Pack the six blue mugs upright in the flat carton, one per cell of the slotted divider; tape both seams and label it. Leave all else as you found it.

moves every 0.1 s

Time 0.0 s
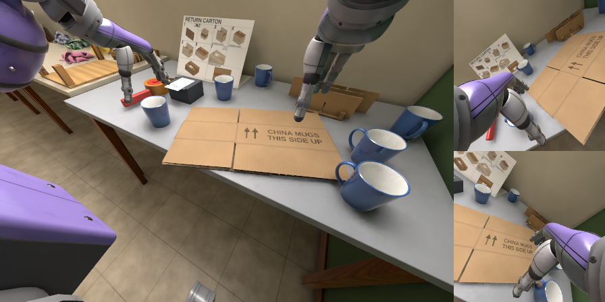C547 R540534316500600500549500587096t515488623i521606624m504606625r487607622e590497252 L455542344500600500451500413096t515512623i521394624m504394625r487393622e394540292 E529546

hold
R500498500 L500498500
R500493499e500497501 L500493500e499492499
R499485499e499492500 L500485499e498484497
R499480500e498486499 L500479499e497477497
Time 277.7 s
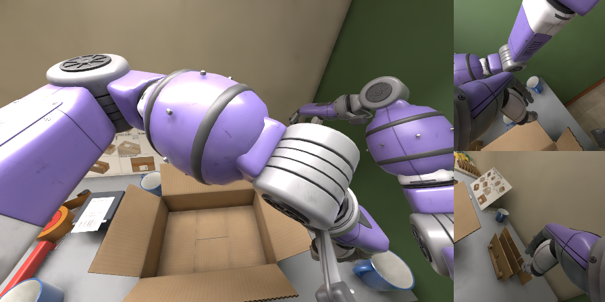C541 R564575358486598516434479572020t515530624i521564626m504565625r487566622e596567271 L546576270500600500400500496020t516471625i521436625m504436625r487435622e457523309 E507541

B510483487
B507489491
B503495496
hold
hold
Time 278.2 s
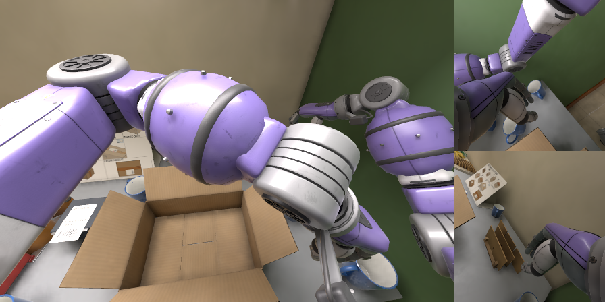C541 R564575358486598516434479572020t515530624i521564626m504565625r487566622e596567271 L546576270500600500400500496020t516471625i521436625m504436625r487435622e457523309 E507541

hold
hold
hold
Lt499502500i500497501m500499500
Lt499512502i501485503m500491502r501507496
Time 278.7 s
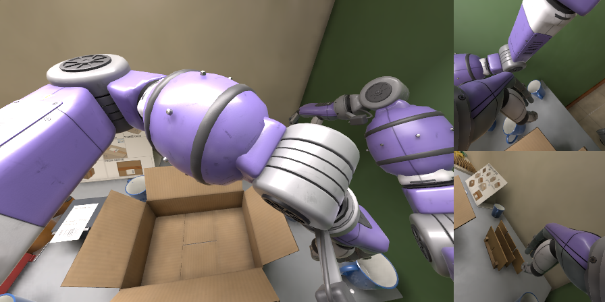C541 R564575358486598516434479572020t515530624i521564626m504565625r487566622e596567271 L546576270500600500400500496021t516471625i521435625m504435625r487435622e457523309 E507541

Lt499527501i502474502m501477502r502522480
Lt500534499i502466499m502466501r502524462
Lt500529496i502476497m502471499r502515455
Li501485497m501480498
Lr500499484
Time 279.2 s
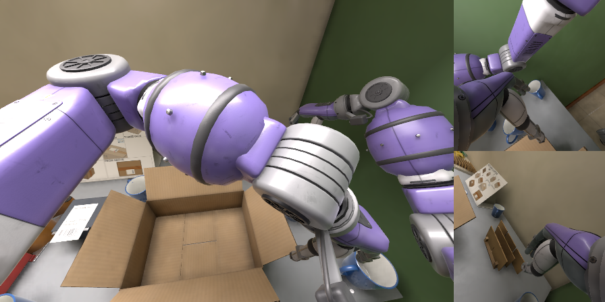C541 R564575358486598516434479572020t515530624i521564626m504565625r487566622e596567271 L546576270500600500400500496096t515510623i523397625m506397626r490461573e457523309 E507541

Lr500499493
hold
hold
hold
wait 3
L495500517500492500500t500490502i500503501m500504500
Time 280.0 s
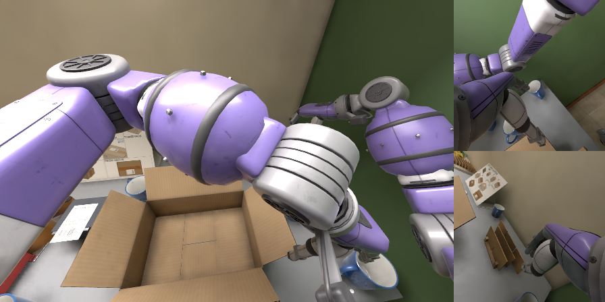C541 R564575358486598516434479572020t515530624i521564626m504565625r487566622e597567271 L546576270500600500400500496096t515512623i524394624m506393626r490460566e457523309 E507541

L490500534500485500500t500484502i500509501m500510500
L487501542500481500500t500483502i500511501m500511500
L488501540500481500500t500488500i500512500m500511500
L488501540500481500500t500489500i500511500m500511500e482499498
L488501541500482500500t500488500i500511500m500511500e482499498
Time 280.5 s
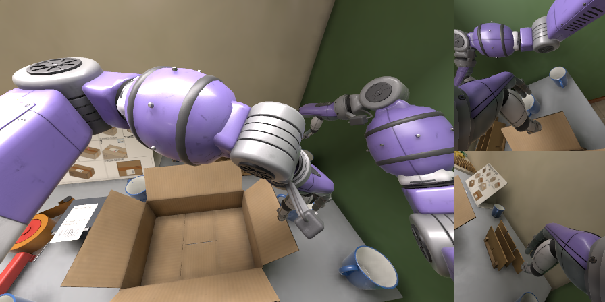C541 R564575358486598516434479572020t515530624i521564626m504565625r487566622e596567271 L540576292500600499408500461063t515490625i523412626m506411626r490460566e446524309 E507541

L488501541501482500500t500486500i500511500m500512500e486499498
L489501540501482500500t500489500i500511500m500512500
L489500540500481500500t500493500i500512500m500512500
L488500541500481501500t500498500i500505500m500506500
L488501540501481500500t500498500i500506500m500506500
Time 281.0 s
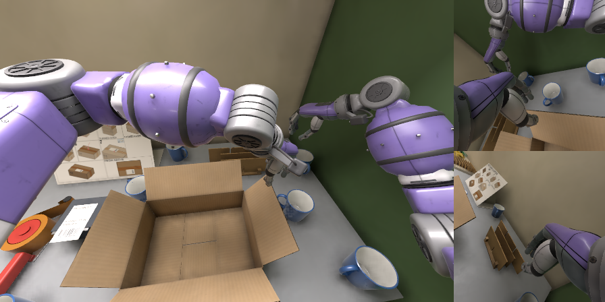C541 R564575358486598516434479572020t515530624i521564626m504565625r487566622e597567271 L534576314500600500426500432035t515477625i524427626m506427626r490460566e440524308 E507541

L488501540501482500500t501497499i500503499m500503499e496499499
L488501540500482500500t501489498i500507499m500506498r500500498e498497499
L489500540500481500500t500500499i500501500m500502500r500500501
L489501537500481500500t500503500r500500501
L489500536501482501500r500500501
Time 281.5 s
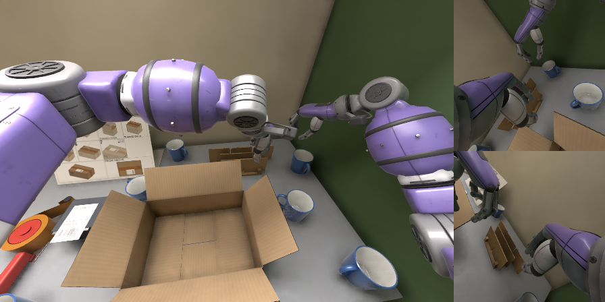C541 R564575358486598516434479572020t515530624i521564626m504565625r487566622e596568271 L527577335500600499454499411028t515474624i524431625m506431626r490460566e440524308 E507541

L490500536501482500500t500502501
L490500536501482500500
L489500536500481500500e512498502
L490500537500482500500e513498502
L489504540501485500500e512503502
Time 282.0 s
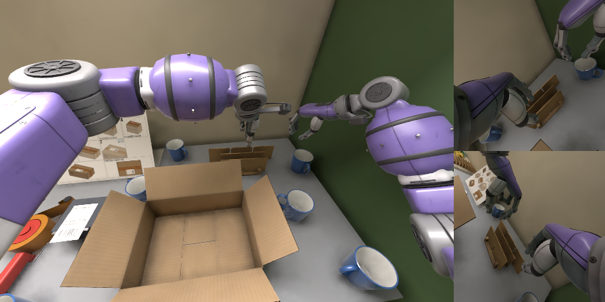C541 R564575358486598516434479572020t515530624i521564626m504565625r487566622e596567271 L522577355500600499486499401030t515476625i524431625m506431626r490460566e445524309 E507541

L487510544501487500500e513507502
L486514547501489500500
L486516548501490500500
L487520545501491500500
L489524540501492500500
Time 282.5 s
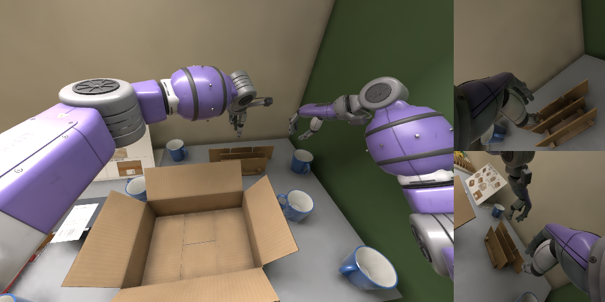C541 R564575358486598516434479572020t515530624i521564626m504565625r487566622e596568271 L515584378500600499504499400030t515475625i524431625m506431626r490460566e454531310 E507541

L492534530
L495541520
L497530511
L499512504
hold
